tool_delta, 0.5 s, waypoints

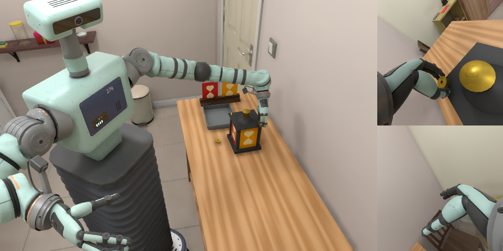R -149 426 270, 90 27 35, 36 0 -93, 81, tips 13 -10 103, 18 89 104, 3 90 105. L 294 833 1018, -1 100 1, -8 -1 100, 28, tips 12 -19 104, 20 -60 105, 6 -60 105. Base. Camera 1008, -4 63 77, 100 6 0

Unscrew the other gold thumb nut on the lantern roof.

R500500500500500500500 L500500500500500497479t501487498i499508499m499508499 B500500500
